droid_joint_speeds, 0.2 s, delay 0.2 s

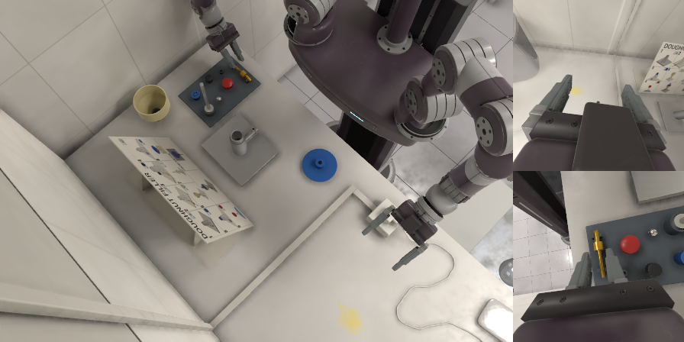R joints 79 76 21 76 12 43 2, 139 -426 69, 2 59 -81, 100 -3 1, 28. L joints 60 7 51 125 -65 -59 -3, 347 334 351, 84 -10 -52, -12 -99 0, 94. Torso joints 864. Base. Camera 664 305 1506, -20 -26 -95, -72 70 -4

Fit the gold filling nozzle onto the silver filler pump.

[0.00, 0.19, -0.04, -0.17, 0.00, 0.02, 0.01, 0.70, 0.00, 0.00, 0.00, 0.00, 0.00, 0.00, 0.00, 0.00, 0.000, 0.000, 0.000, 0.00]
